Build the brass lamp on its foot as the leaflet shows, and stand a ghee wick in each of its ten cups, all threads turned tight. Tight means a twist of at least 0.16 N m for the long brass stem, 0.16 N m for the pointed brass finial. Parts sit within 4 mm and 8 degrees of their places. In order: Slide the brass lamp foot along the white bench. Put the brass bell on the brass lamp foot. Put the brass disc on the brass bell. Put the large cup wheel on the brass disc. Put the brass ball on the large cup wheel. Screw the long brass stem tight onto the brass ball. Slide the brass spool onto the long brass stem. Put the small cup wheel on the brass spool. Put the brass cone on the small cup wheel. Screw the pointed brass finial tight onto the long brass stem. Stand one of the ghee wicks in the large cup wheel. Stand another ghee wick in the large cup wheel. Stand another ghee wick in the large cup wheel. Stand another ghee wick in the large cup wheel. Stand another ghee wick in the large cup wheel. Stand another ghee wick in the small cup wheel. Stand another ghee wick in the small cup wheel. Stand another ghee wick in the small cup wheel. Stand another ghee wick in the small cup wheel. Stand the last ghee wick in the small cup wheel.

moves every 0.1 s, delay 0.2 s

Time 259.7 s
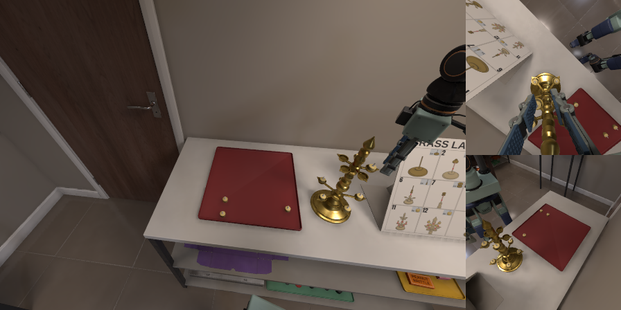C544 R616601342501600500435501424032e620541255

R463512486499505500500e497493491
R454517494499505501503
R450520501499505501500
R451521506500505501500e493494519
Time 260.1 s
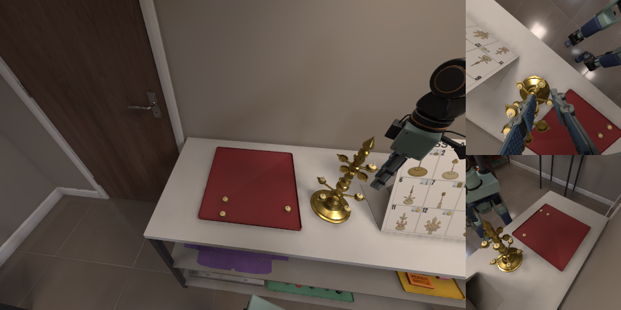C544 R600606335502600500430501429032e618537250

R451521509500505501500e493496525
R452521510500506501500e491497529
R452521512500506500500e489497532
R452521513500505501500
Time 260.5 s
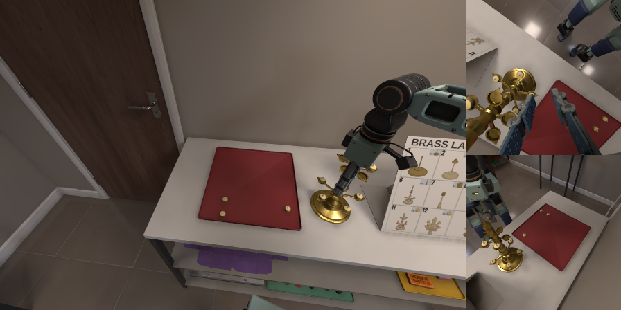C544 R577616339502600499423501436035e615535260

R452521514500505501500
R454521515501505501500e483500538
R454521515501505500500e482504539
R454521515500505501503e479506539
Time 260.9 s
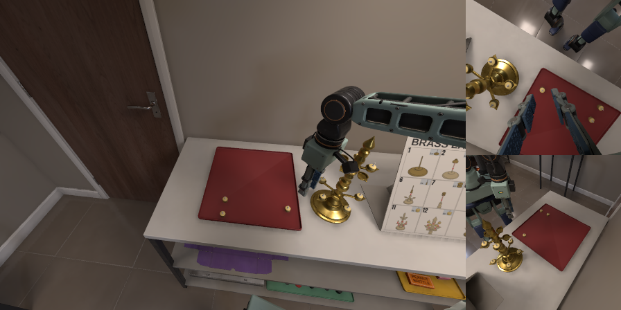C544 R559625345501600500419501441035e608534277

R453522516501505501503e476507539
R454522516501505500500e474508539
R454522516501505500500e472510538
R454522516501506501500e471513536
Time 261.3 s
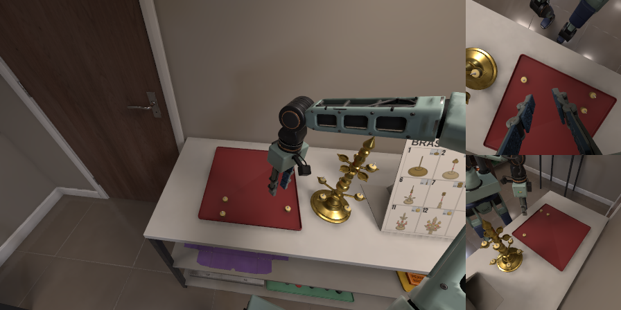C544 R539634352502600500415501448038e597537295

R454523515501506501500e469515535
R455524515500505501500e468517533
R455525515501505501500e466519531
R457526515501505500500e466520527
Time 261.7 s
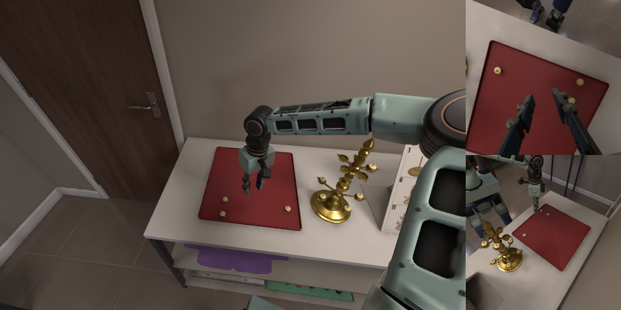C544 R518645360501600500410501455038e583544312

R460526514501505500500e467520524
R464526512501505501500e471520520
R477521508501503501500
R490514504
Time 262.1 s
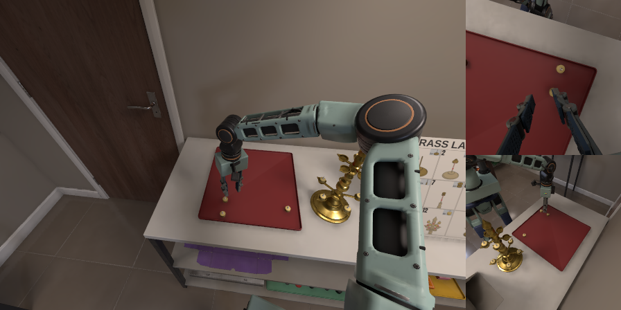C544 R500657366501600500407501463038e568553323

R496507501501501501500
R498504501
R499501500500500500500
R500500500
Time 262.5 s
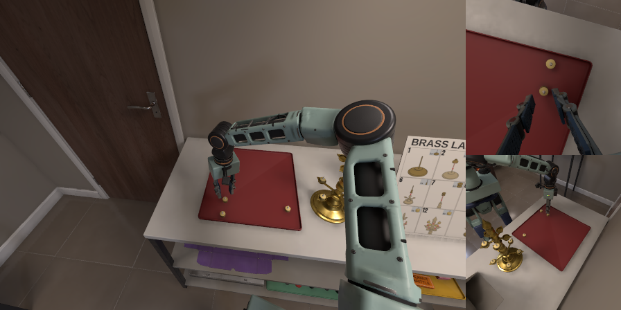C544 R498660367500600501407501464038e565555325

hold
hold
R500505500
R500511500
R500517501
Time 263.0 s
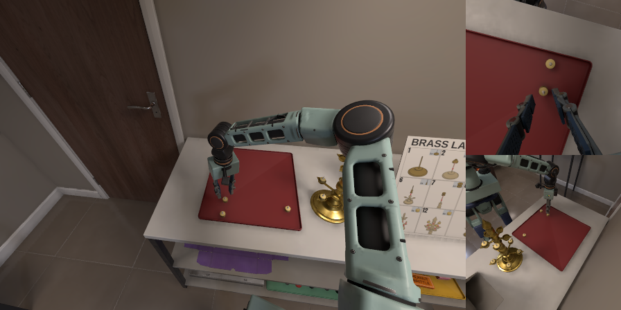C544 R498661367501600501407501464038e565556325

R500520501
R500518500
R500513500e500509503
R500507500e501506502
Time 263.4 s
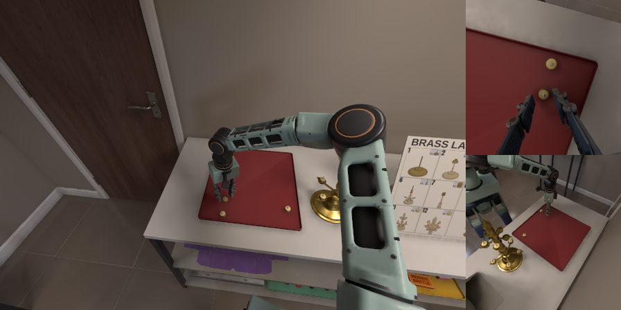C544 R498668367501600500407501464038e563560327

R500503500
hold
hold
R500500500500500500482
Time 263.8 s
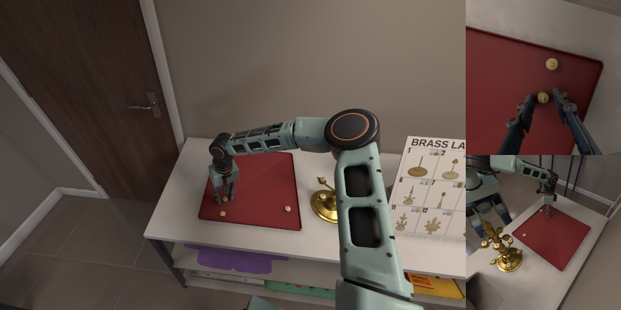C544 R498671368501600500407501464038e564562327

hold
hold
hold
hold
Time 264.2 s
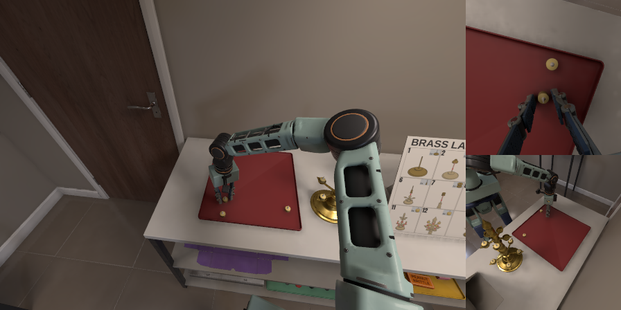C544 R498671368501600501407501464023e564562327

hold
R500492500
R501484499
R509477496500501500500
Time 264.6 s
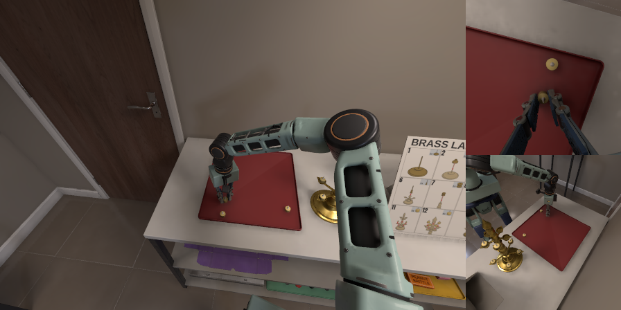C544 R498670367501600500407501464021e564561327

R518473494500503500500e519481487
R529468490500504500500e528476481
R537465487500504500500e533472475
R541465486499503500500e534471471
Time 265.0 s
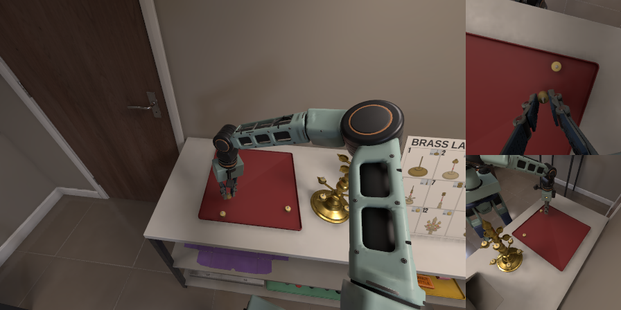C544 R505658364501600501405501467022e571552321

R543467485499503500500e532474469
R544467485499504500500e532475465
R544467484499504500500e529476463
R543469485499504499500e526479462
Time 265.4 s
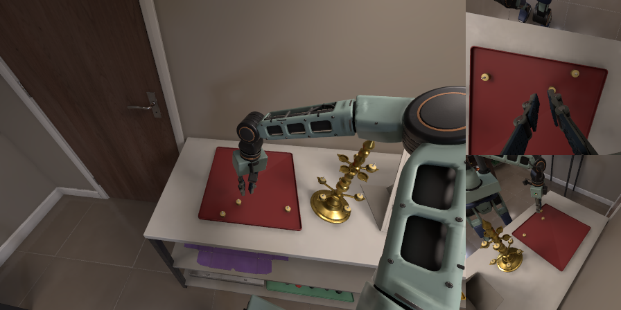C544 R523643358500600501404501473020e586540307

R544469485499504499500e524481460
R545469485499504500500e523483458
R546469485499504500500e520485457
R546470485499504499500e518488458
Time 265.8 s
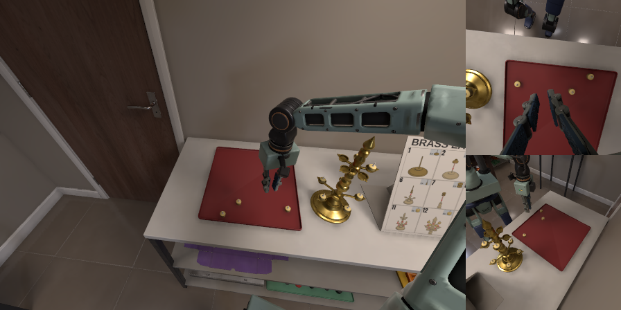C544 R542630350500600501402501479020e597531288

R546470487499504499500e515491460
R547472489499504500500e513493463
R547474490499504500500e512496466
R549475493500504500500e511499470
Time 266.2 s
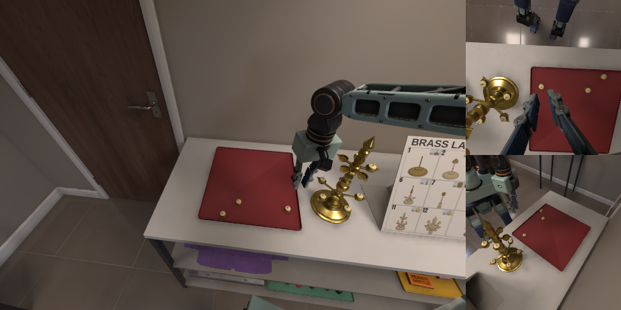C544 R563616344501600500401501484020e604526270

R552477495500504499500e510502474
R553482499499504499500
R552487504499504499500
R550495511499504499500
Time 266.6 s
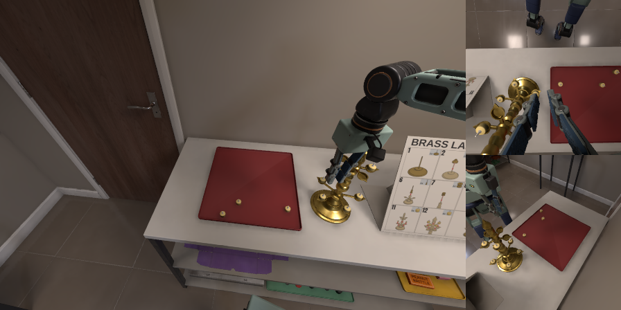C544 R585606341500600500400500491020e608527258

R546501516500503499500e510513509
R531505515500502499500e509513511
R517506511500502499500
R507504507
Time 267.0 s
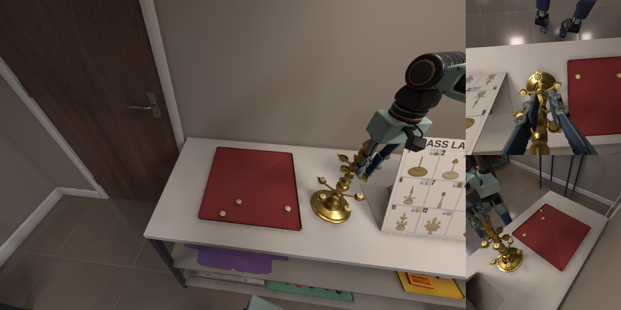C544 R603606346500600499400500495020e612532260

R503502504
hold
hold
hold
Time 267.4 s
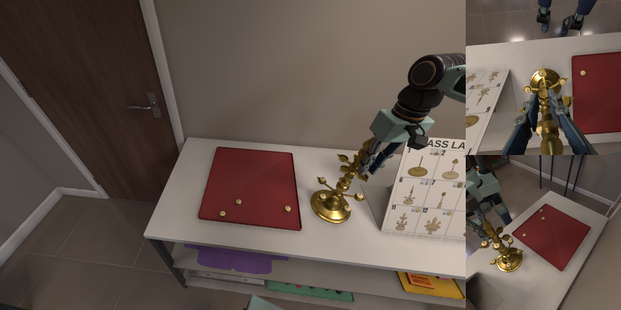C544 R606607348501600499400501496020e613533261

R493500498
R483500495500499500503
R470500492500498500500
R460502491500498500500e493491497
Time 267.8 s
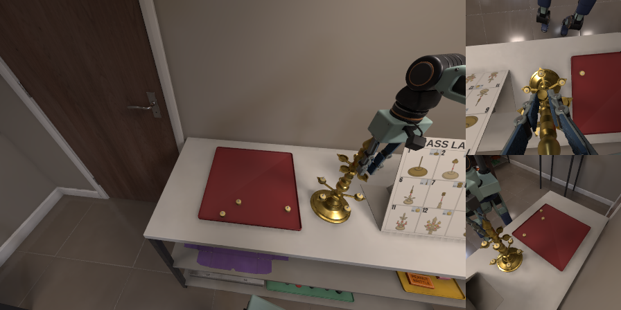C544 R601607346501600500400501495023e612531261

R453505493500497500500e493493502
R449508496500497501503e491493509
R448511500500497501500e489494516
R448513503500497501500e488496522
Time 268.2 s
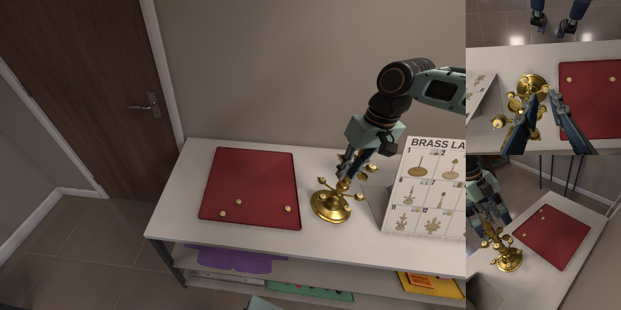C544 R583609344502600500400502492026e608528262

R449515507500497501500e488499527
R450516509500497501504e486501531
R451517511500497501500e485503534
R452518513500497500500e483506536
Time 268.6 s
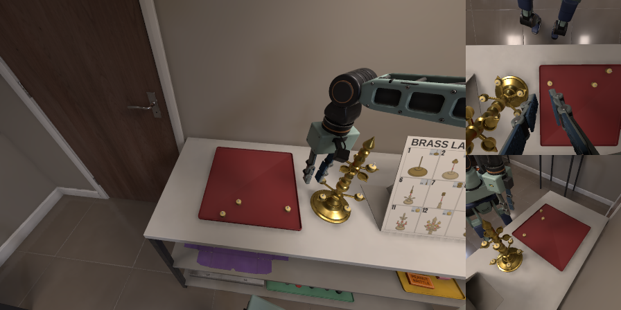C544 R561616347501600500401501487030e602526274

R454519514500497500500e481508537
R454520515501497501504e480510537
R454523515501497501500e479512537
R455526515501497501500e477515537
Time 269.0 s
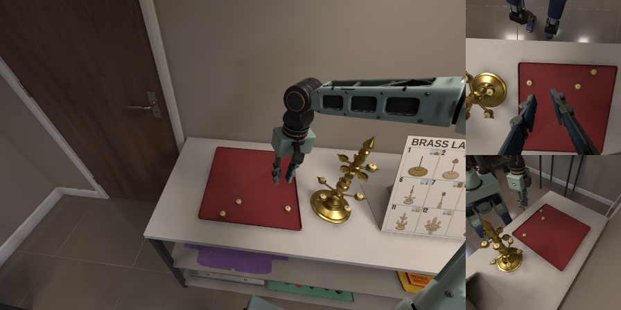C544 R538625355501600500402501482034e594530290

R459529514501497501500e477517534
R462532513501497501503e477520533
R466537511500497500500e478523532
R471541510500497500500e480525529
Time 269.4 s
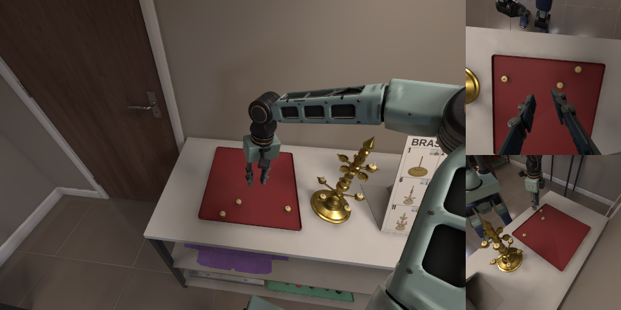C544 R522637360501600500402501478037e583537307

R479544507501497501500e485525524
R486542504501498501503e490523518
R494530502501499501500e494516511
R498518501501499500500e498509505
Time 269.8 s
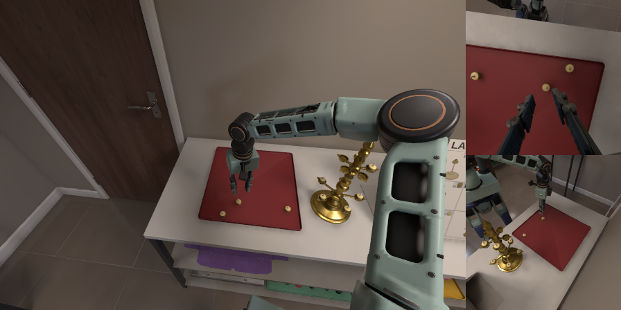C544 R512655364501600500403501474040e576549318

R500509500501499500500
R500504500
R500502500
hold
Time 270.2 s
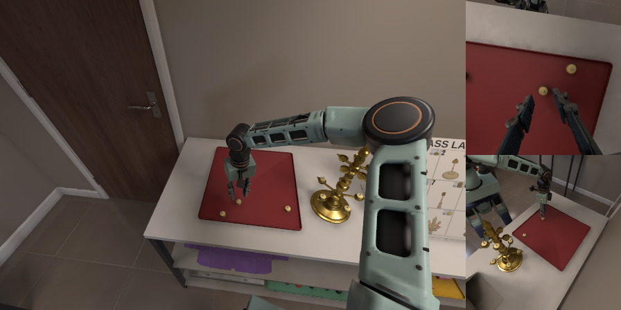C544 R511660364501600500404501473040e575551320

hold
hold
R501505500
R500511500
R500517500
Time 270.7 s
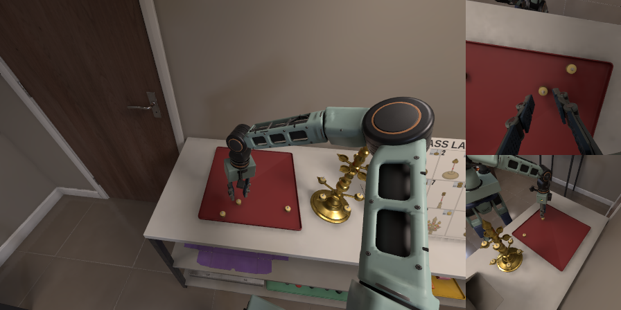C544 R511661364501600501404501473040e575552320

R500519501
R500517500
R500512500
R500507500
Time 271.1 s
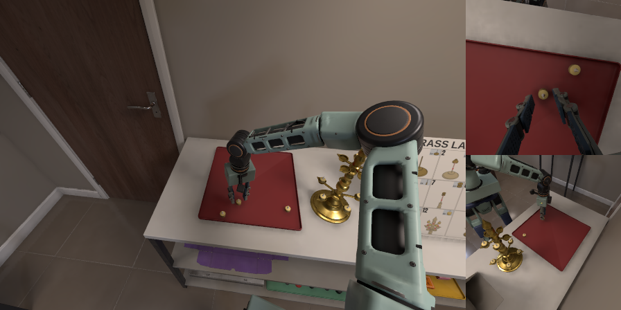C544 R512668364501600500404501473040e574555322

hold
R500501500
R500500499500500500480
hold
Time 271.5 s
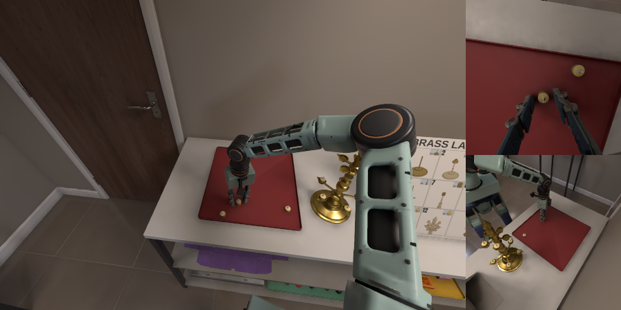C544 R512671364501600501404501473040e573556322

R500500500
hold
hold
hold
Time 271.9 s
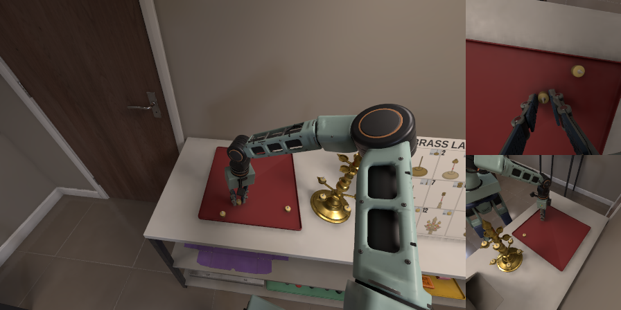C544 R512671364501600501404501473021e573556322

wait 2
R500492500e504498498
R500481500
R503468499500501500500
R507458498500502500500
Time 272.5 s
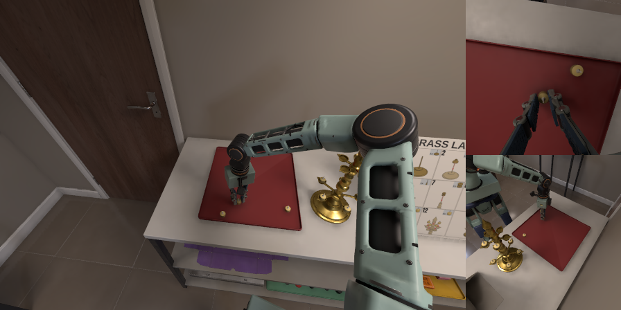C544 R511667364501600501404501473021e574555321

R514451496500503500500e515473479
R522451494499503500500e520475475
R529454493499503500500e522474471
R534457491500503500500e523475468
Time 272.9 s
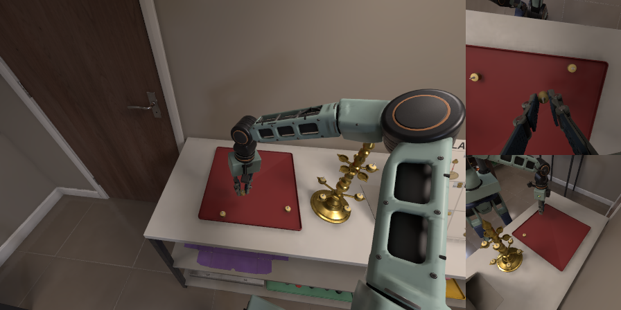C544 R517647362501600501403501477021e580543312

R540462489500503500500e525478465
R543466488499503500500e524481464
R546469488499503500500e523484463
R548472487499503500500e522486462
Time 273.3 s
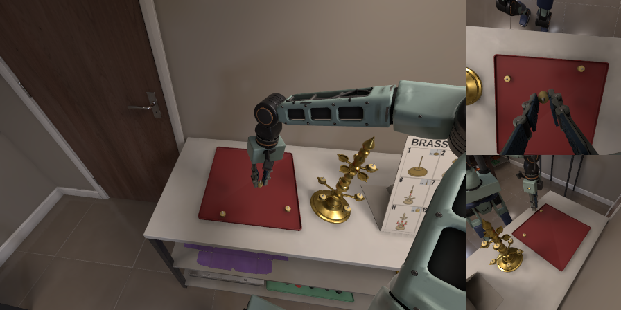C544 R534630357500600501402501482021e591532296

R549475487499503499500e520489462
R550478487499503499500e518492463
R551479487499503500500e517494464
R551480488499503500500e515496466
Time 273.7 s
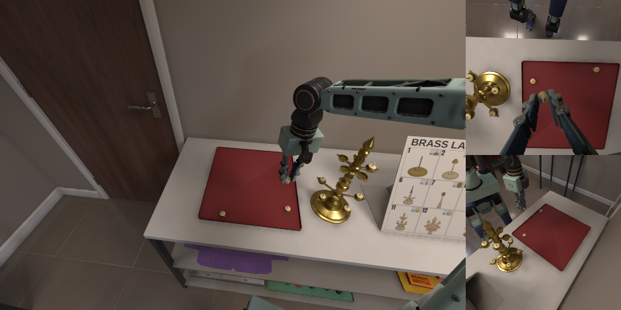C544 R555618351501600501401501486021e600527279

R552481490500503499500e513499469
R553482491500503499500e512501472
R553484493499503499500e511503477
R554487496499503500500e510505483
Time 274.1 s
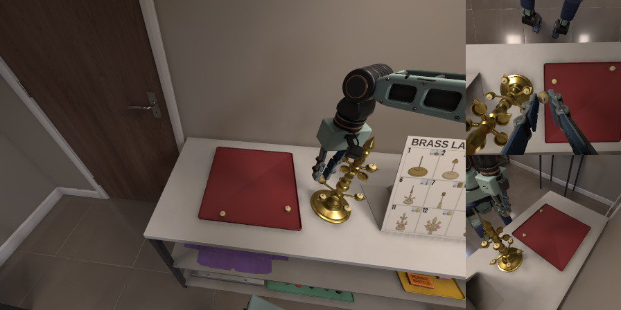C544 R581609345501600500400501491021e606527264

R552492502499503500500e510507491
R548496507500503499500e509509499
R534502509
R520504508500501499500
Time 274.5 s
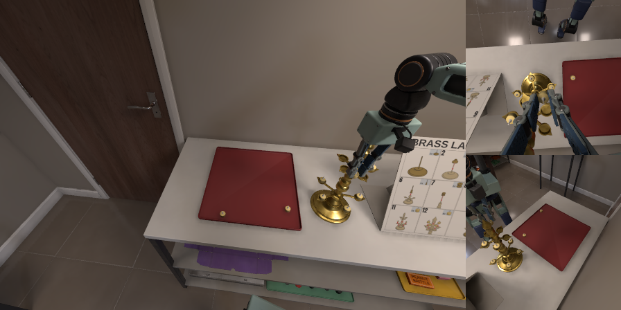C544 R600605345500600500400500495021e611530259

R509503506500501499500
R504502504
hold
hold
